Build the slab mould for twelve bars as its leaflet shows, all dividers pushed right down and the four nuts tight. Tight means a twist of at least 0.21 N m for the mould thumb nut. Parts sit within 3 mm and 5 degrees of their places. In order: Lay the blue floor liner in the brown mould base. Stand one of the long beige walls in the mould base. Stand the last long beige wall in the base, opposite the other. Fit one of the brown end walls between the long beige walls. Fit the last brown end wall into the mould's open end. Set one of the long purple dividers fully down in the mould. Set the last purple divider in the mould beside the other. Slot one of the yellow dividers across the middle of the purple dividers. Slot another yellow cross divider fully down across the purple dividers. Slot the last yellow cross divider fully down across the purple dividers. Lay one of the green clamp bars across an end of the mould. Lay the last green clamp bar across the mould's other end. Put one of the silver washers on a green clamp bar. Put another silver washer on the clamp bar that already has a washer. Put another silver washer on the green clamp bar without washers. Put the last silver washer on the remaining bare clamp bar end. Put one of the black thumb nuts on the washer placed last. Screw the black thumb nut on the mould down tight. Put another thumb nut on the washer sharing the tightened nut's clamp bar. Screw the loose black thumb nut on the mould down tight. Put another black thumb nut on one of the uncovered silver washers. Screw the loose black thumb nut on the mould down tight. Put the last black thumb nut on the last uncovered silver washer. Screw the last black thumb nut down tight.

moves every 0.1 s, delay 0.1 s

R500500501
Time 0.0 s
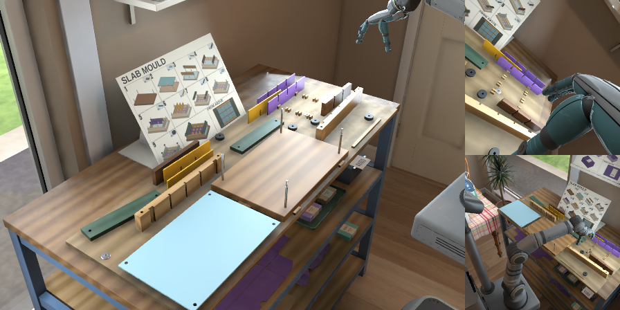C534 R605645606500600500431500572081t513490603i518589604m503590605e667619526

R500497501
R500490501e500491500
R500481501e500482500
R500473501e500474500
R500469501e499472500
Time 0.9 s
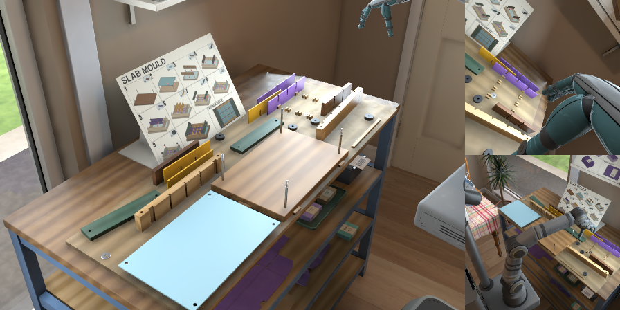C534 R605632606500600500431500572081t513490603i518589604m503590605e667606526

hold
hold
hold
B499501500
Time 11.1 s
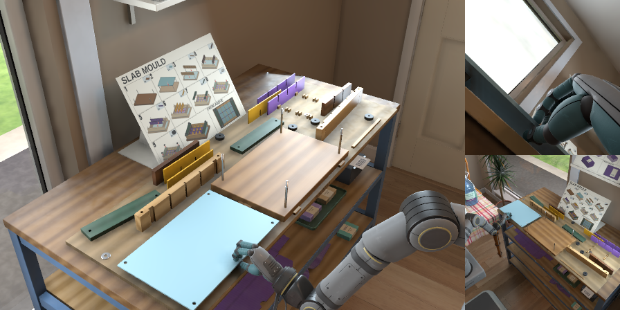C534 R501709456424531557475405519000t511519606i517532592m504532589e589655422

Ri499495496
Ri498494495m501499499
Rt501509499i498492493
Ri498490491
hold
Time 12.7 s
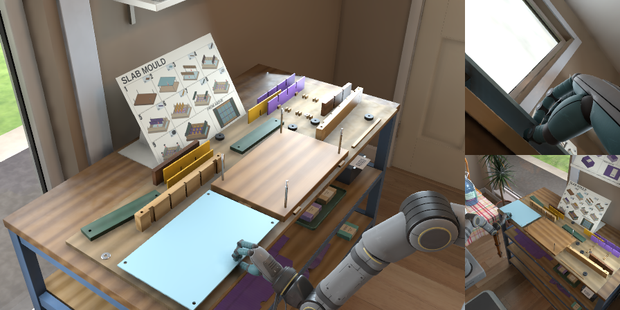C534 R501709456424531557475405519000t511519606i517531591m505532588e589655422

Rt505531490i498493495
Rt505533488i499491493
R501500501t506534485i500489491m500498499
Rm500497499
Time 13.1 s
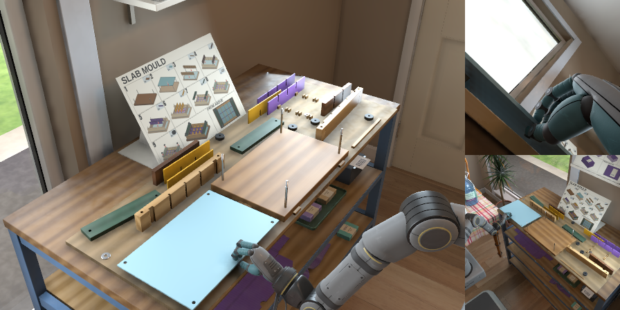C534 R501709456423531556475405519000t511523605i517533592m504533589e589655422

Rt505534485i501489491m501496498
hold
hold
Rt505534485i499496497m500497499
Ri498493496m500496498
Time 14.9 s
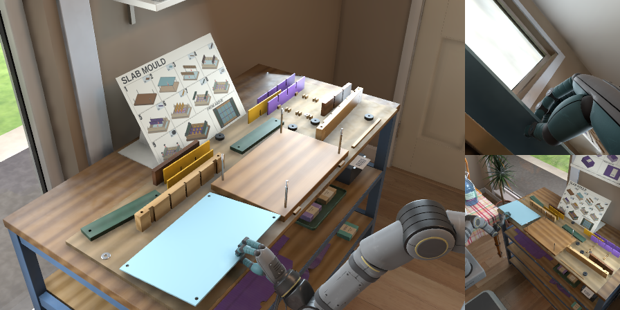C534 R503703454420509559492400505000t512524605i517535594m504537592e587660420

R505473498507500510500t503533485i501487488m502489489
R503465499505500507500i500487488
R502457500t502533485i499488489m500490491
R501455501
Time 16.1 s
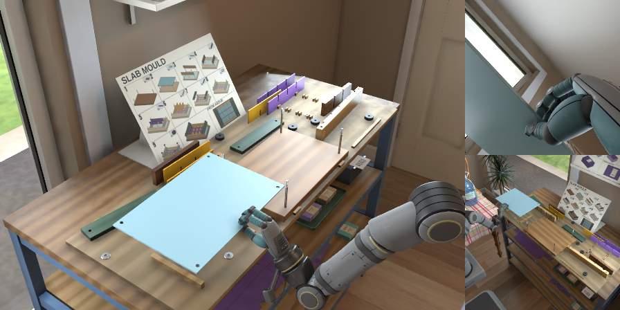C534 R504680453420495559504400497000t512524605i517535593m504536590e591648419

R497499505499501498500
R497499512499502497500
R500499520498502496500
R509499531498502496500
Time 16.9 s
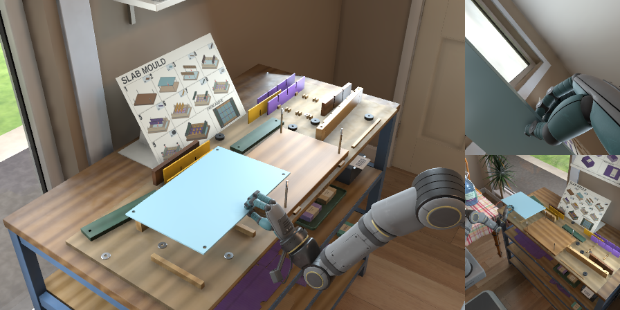C534 R511680471421503562497400500000t512524605i517535593m504536590e593642426

R540499555
R540499554
R541499554
R541499555
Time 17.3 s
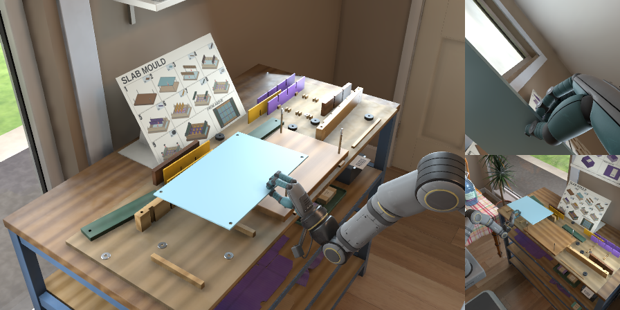C534 R524680489421503562496400500000t512524605i517535593m504536590e596640433

R541499555
R541499555
R540499554
R540499554e507508525
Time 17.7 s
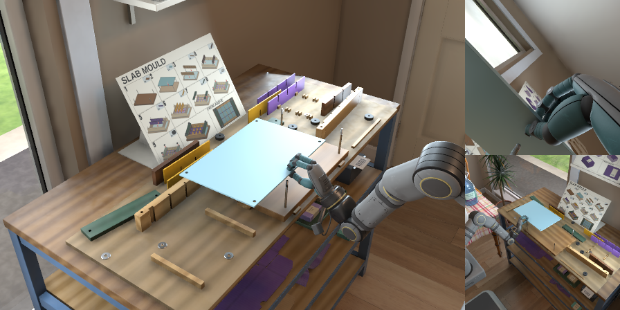C534 R538680507421503562496400500000t512524605i517535593m504536590e598641442

R540499553
R539500551
R536502547
R529505539
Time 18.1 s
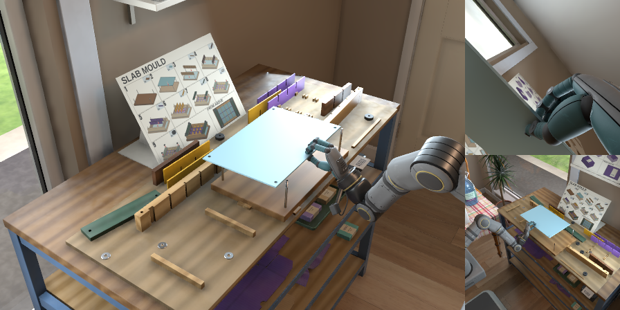C534 R551681524421503562496400500000t512524605i517535593m504536590e601644451

R522507529
R513507517
R507506508
R503504503
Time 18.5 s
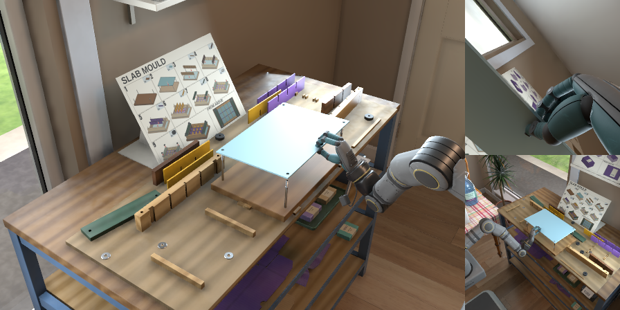C534 R556683532421503562496400500000t512524605i517535593m504536590e603648456

hold
hold
hold
R500499499501500501500
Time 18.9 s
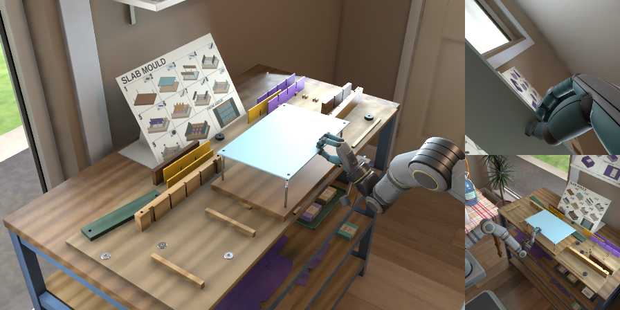C534 R557684532422503562496400500000t512524605i517535593m504536590e603649457

hold
R499500500
R498501500
R498502501500499501500
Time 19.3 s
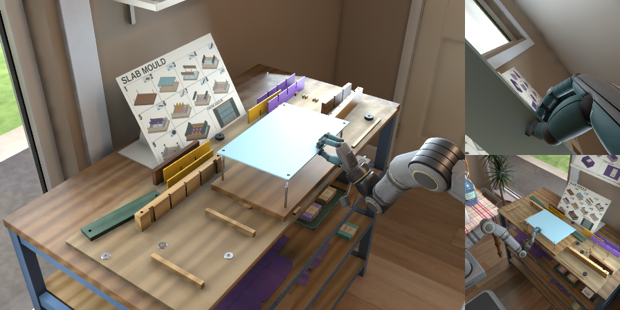C534 R556684532422503562497400500000t512524605i517535593m504536590e603649457

R499503500
R500503500
R500504500
R500503500
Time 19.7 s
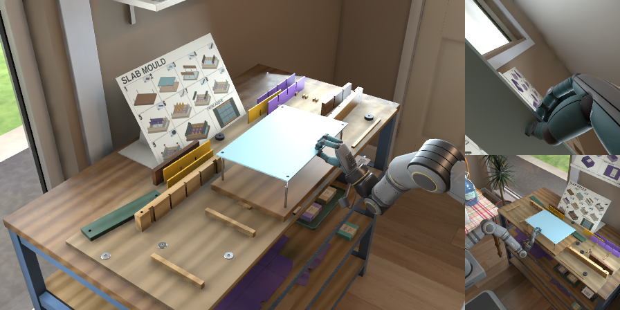C534 R556686532421503561497400500000t512524605i517535593m504536590e603650457

R500503500
R501502500
R501502500
hold
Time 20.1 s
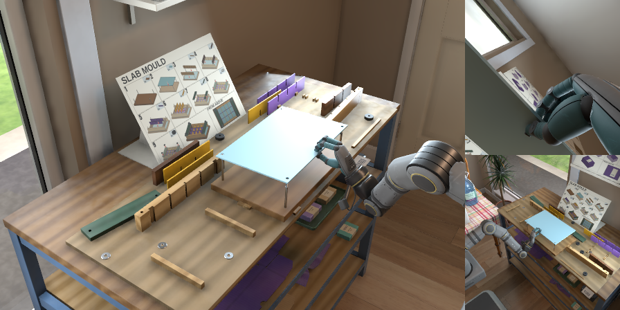C534 R556687532421503561497400500000t512524605i517535593m504536590e603651457

R501502500
R501502500
R501503500
R500503500
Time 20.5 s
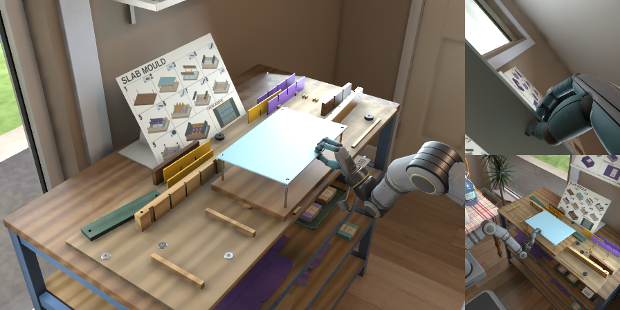C534 R556688532421503561497400500000t512524605i517535593m504536590e602652458

R500504500
R500503500
hold
R501500500
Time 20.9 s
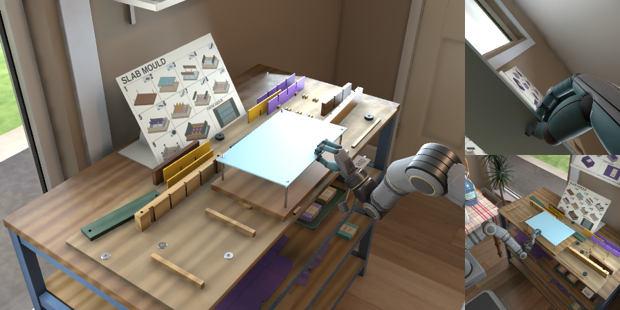C534 R556689532421503561497400500000t512524605i517535593m504536590e602653458

hold
hold
R500503500
R500507500
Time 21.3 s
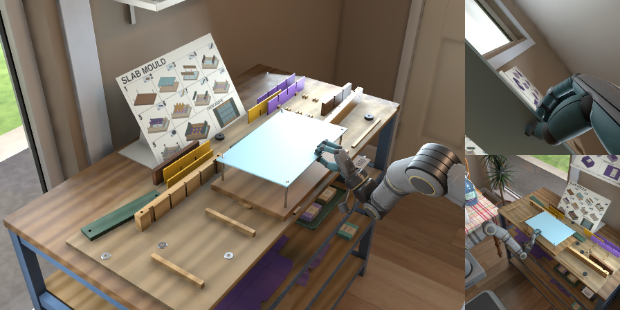C534 R556689532421503561497400500000t512524605i517535593m504536590e602653458

R500514500
R501518500
R501520500
R501520500500500500500
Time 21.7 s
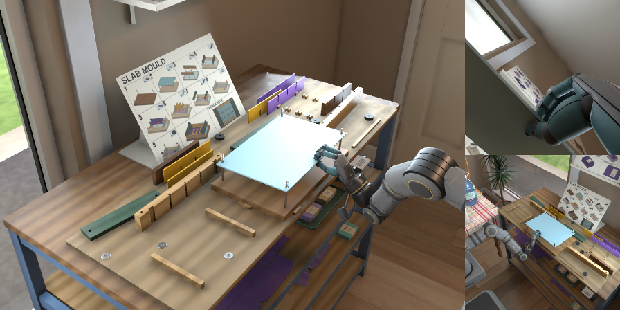C534 R556695532421503561497400500000t512524605i517535593m504536590e602658460

R500517501499500499500
R500515501498500497500
R500512501496500495500
R499509501494500492500
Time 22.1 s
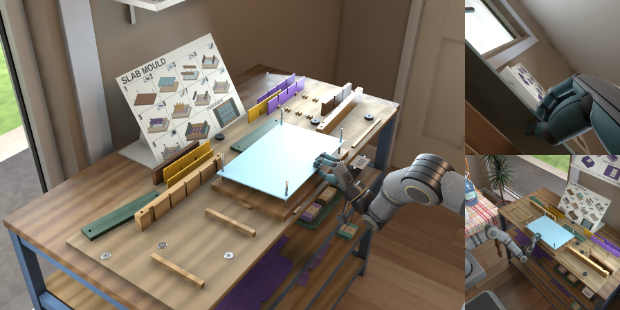C534 R556701532421507561493400503000t512524605i517535593m504536590e602661460

R499506501493500490500
R499504501492500489500
R499503501491500488500
R498502501491500488500
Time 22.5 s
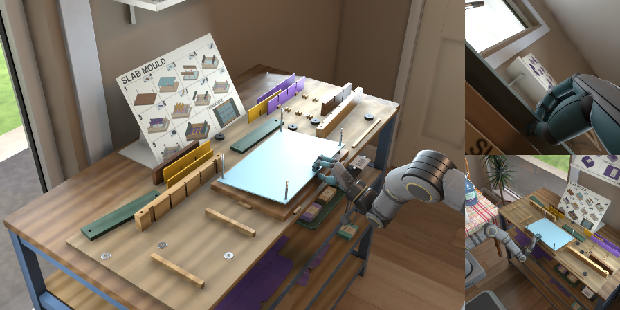C534 R555704532423522560481403512000t512524605i517535592m504535590e602656458

R499500501493501490500
R499500501495500492500
R500500501497500495500
R500500501498500497500t505532485i499494498m500496499
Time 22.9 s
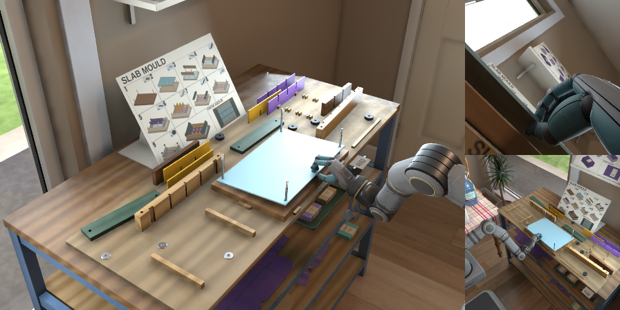C534 R555704533426533558472406518000t512525604i517535592m504535589e601652456

Ri499491498m501494498
Rt504532485i499492498m501491496
Ri499492498m501490496
Rt503532485i500489494
Rt496501500i500511507m499509509
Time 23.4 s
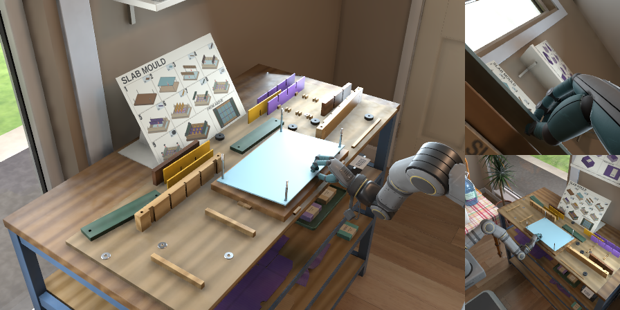C534 R555704533426535558471406519000t513524605i517534595m504534590e601651456

Rt495502499i500516508m499514510
Rt494502499i500517508m499514510
Ri501515504m499517508
Rt499501500i502512502m499515505
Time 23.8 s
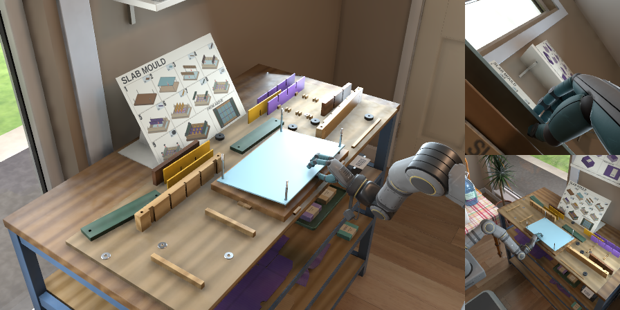C534 R555705533426535558470407520013t508524604i517551603m503549602e601651456

Rt502501500i501506500m499509502
Rt504501500i501501499m500502499
Rt505501500
Rt506501500
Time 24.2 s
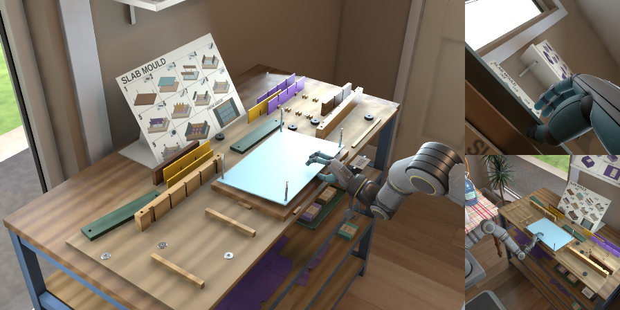C534 R555705533426536558470407520021t511523605i518556603m503557603e601651456

Rt505501500
hold
Rt501502500
Rt499502500
Rt497503499
Rt495503499
Rt494503499
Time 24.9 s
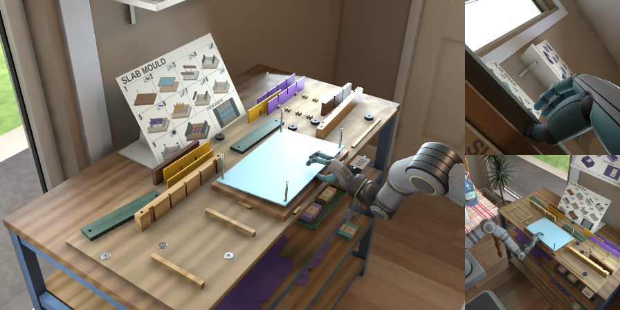C534 R555705533426536558470407520021t513523605i519556603m503557603e601651456

hold
hold
R502500499t500502499
R504500498t502502500
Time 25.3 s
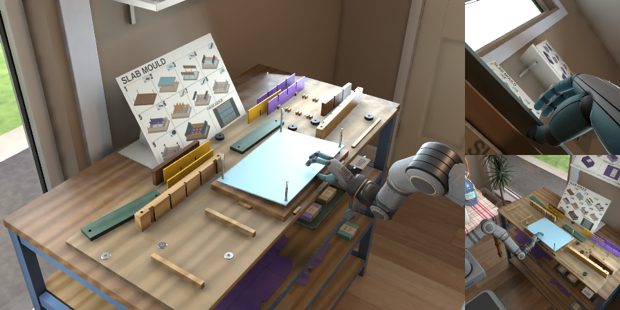C534 R555705533426536558470407520021t509523604i519556603m503557603e601651456

R506500496t504502500
R507500495t505501500
R508500494t506501500e498498496
R509500494
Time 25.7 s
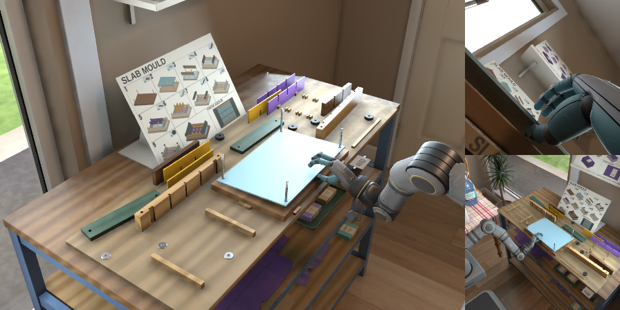C534 R557705531426536558470407520022t513522605i519556603m503557603e601650455

R510499493t502502500
R512498492t499503499
R514495491498502498500t495503499
R516492492495504495500t493503499
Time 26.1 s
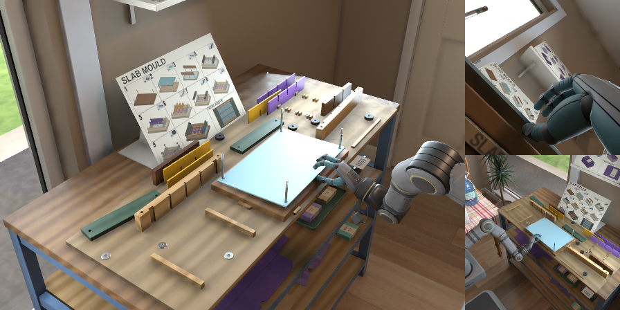C534 R560704529427536558470407520020t514524605i519556603m503557603e601648454

R515488496488509489500t496502500i499500501m500500501
R513486500483513484500t500501500
R511484504478516480500i499500502m500500502
R511484506476517479500
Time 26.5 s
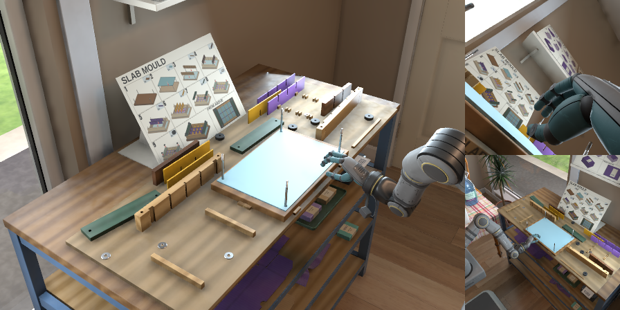C534 R565701528441556558460417539019t511525604i518556604m503557604e605634446

R511483507475518479500i500500501
R511483507474519479500
R511484507472519480500
R511484508471518482500
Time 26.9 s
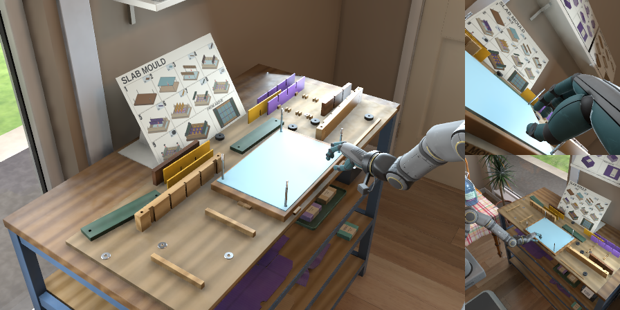C534 R569697530465580550455439566019t511525604i518556605m503557605e612622439

R510484508471518484500m501500500
R508482506471519485500
R496477497472521488500
R484472486474522491500
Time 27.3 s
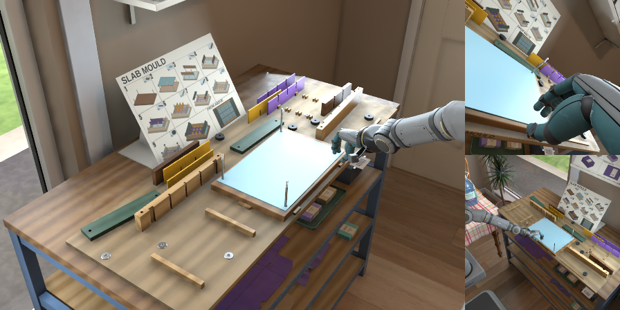C534 R573691531491597521466478591019t511525604i518556605m504557605e620615437

R477473479479520493500
R477477479485516495500
R485486486491510497500
R492493493
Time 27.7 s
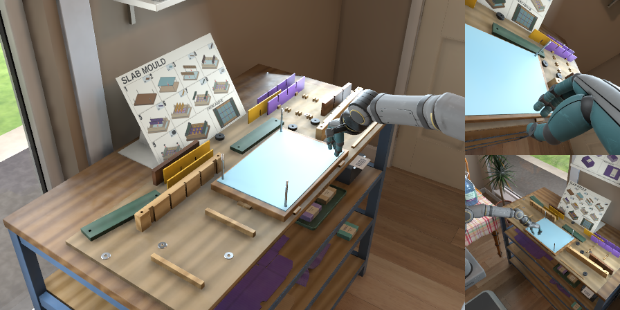C534 R566683524499600502485498599019t511525604i518556605m504557605e616618435

R498498498
hold
hold
hold
B504497500
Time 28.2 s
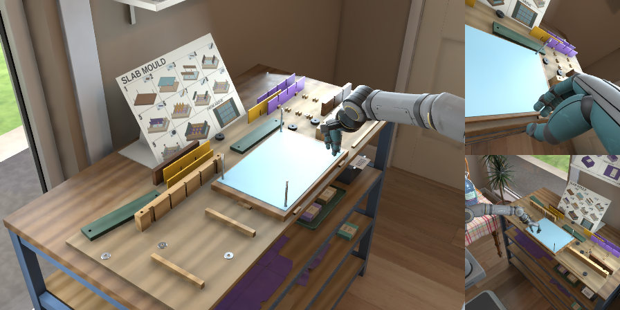C534 R565683523500600500486500599019t511525604i518556605m504557605e615618435

B512491500
B522484500
B531477500
B538471501
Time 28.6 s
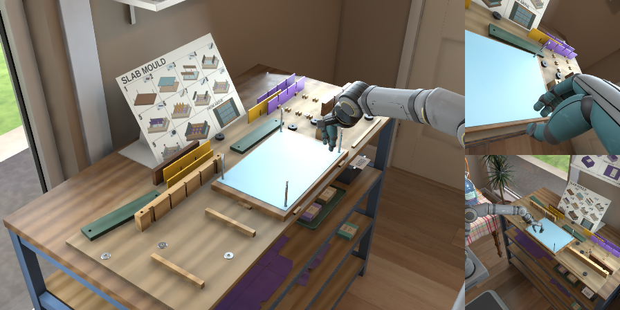C534 R562682532500600501486499599019t511525604i518556605m504557605e612618445

B544466501
B550462501
B554460500
B557458500
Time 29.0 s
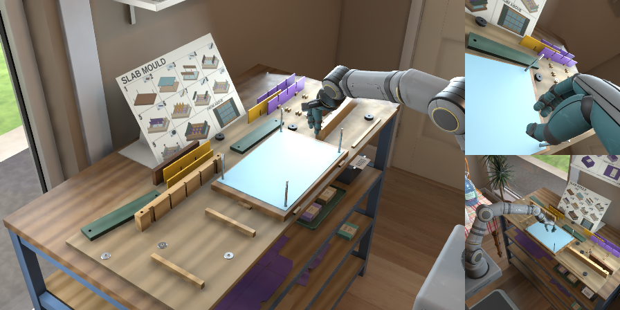C534 R555683556500600500486500599019t511525604i518556605m504557605e605618468

B557457501
B556457501
B554459501
B550463500
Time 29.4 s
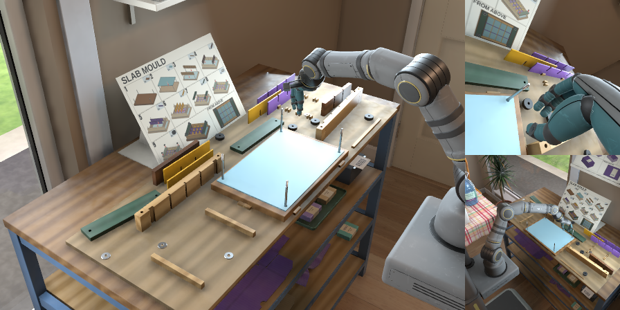C534 R547683584500600500485500599019t511525604i518556605m504557605e597618496

B545467500
B538472500
B530477501
B521483500
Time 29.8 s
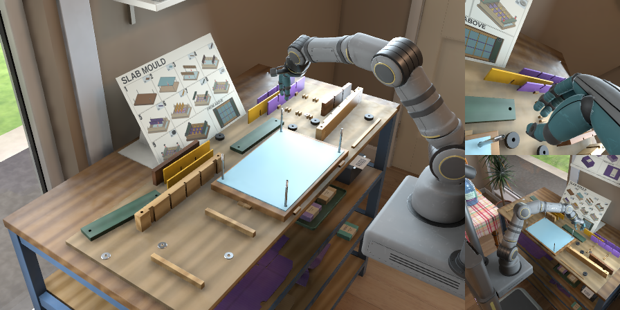C534 R540683603500600500485500599019t511525604i518556605m504557605e591618515

B512490500
hold
hold
hold
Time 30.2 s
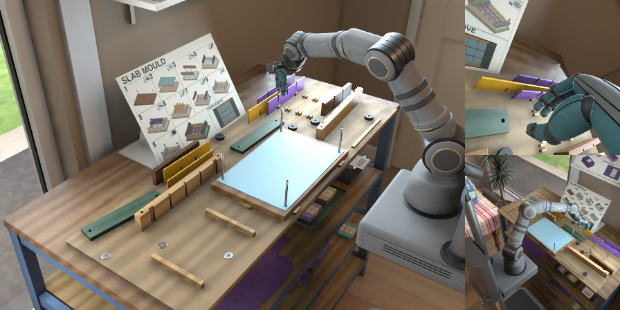C534 R540683606500600500485500599019t511525604i518556605m504557605e590618519

hold
hold
R497500496501499500500t501494500i500503500m500503500
R492501490501497500500
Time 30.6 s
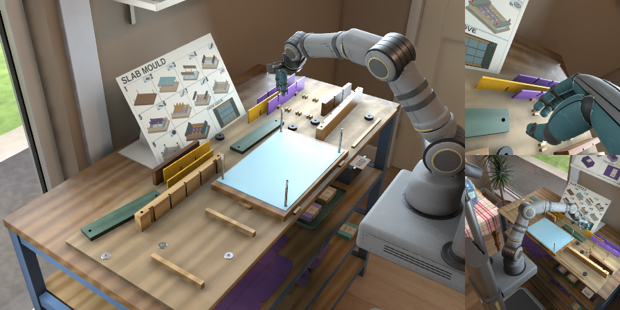C534 R540683606500600500485500599019t511525604i518556605m504557605e590618519

R484502479503495501500
R476503470504492501500t501497500
R469504460506490502500
R464505453507488502500
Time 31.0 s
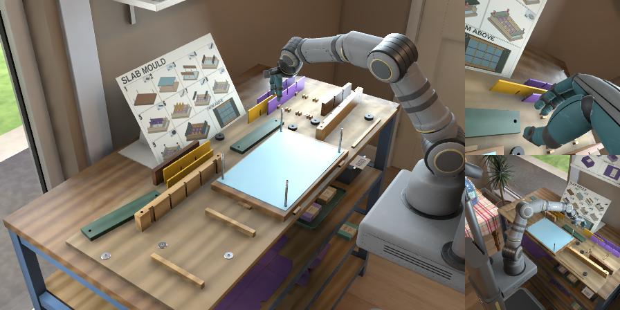C534 R533684598499600505477495597028t513519604i518559605m504560605e590616513

R460506449507487502500
R459506448508487502500
R459506448507487503500
R460506448507487503500
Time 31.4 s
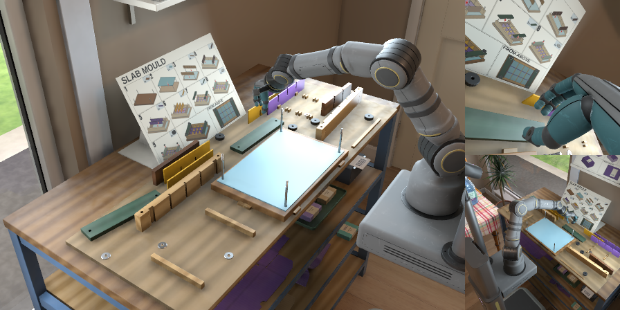C534 R519686581495599514463486592028t513519604i518559605m504560605e589617503

R460505448507487504500
R460506448507487504500
R460506448507487504500
R460506449507487504500
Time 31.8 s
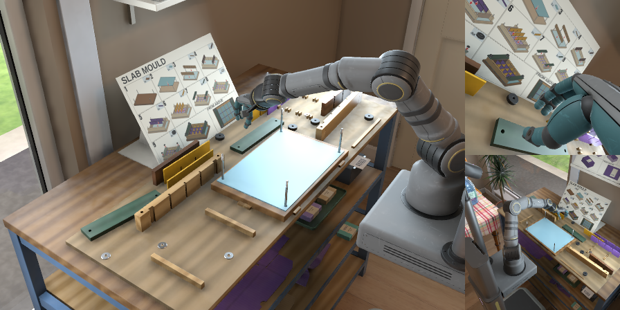C534 R507687565489597520453478585028t513519604i518559605m504560605e587618495

R460506449507486505500
R460506449506486505500
R460506449506486506500
R460506449506487506500
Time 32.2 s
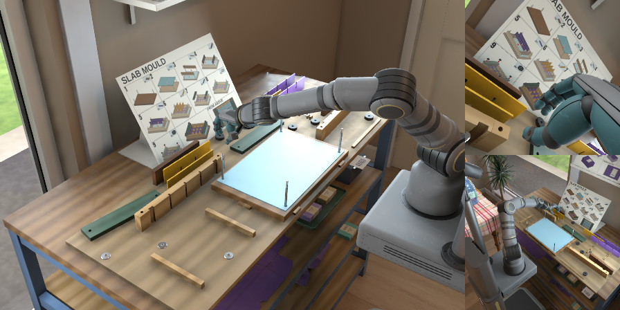C534 R491689546479595525440467573028t513519604i518559605m504560605e583625483

R461507449506487506500
R461507449506487506500
R463508452505487506500
R466511456504488505500
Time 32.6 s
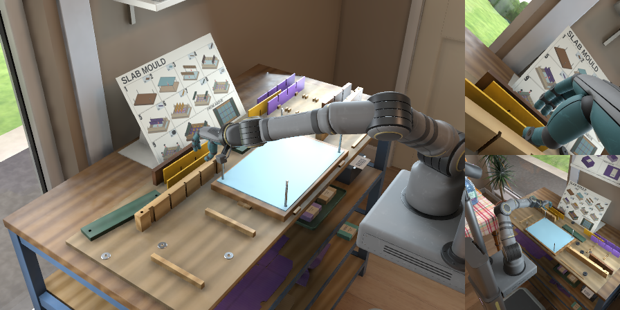C534 R477692529469591528432458561028t513519604i518559605m504560605e580634474

R472514465503490504500
R480517474502493503500
R488516485501496503500
R494513493501498502500
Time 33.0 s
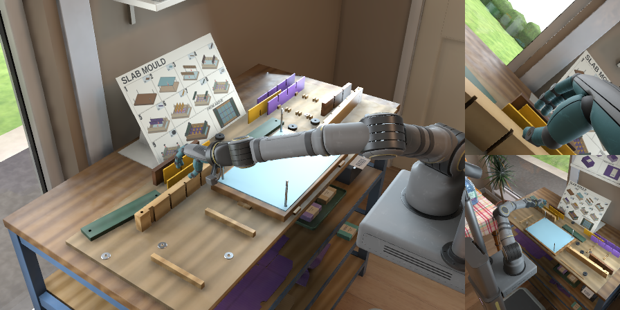C534 R469696519464589528429454553028t513519604i518559605m504560605e577641471

R498508498
R500504500
hold
hold
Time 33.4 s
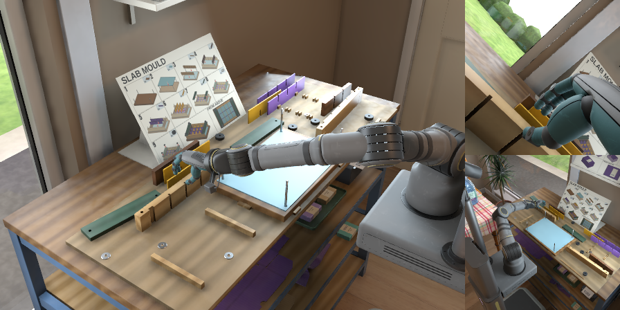C534 R468699518462588528429453552028t513519604i518559605m504560605e577645469

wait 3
R500500502
hold
R500500502
hold
hold
R501501501
R501504501
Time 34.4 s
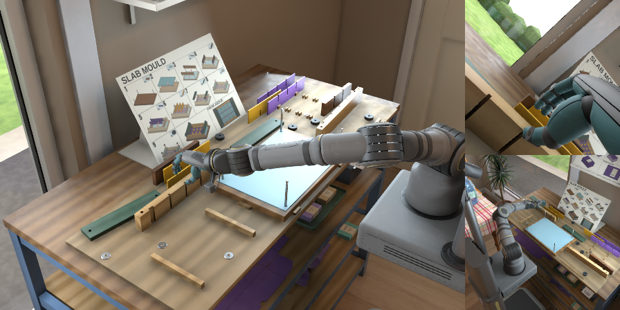C534 R468699518462588528429453552028t513519604i518559605m504560605e576645469

R501508500499499500500
R501512500
R501514500
R500515501
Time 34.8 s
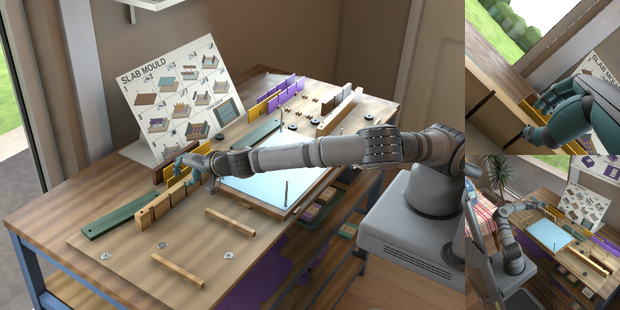C534 R468702518462588527429453552028t513519604i518559605m504560605e576647469

R500514501
R500511501
hold
hold
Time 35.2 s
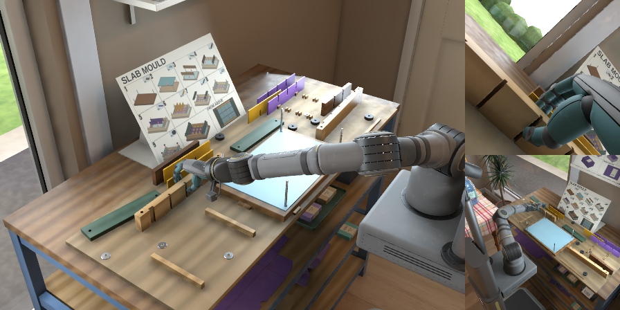C534 R468707518462588527428453552028t513519604i518559605m504560605e575650468

hold
R501500501
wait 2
Rt500505500i500495500m500495500
hold
Ri500495500m500495500
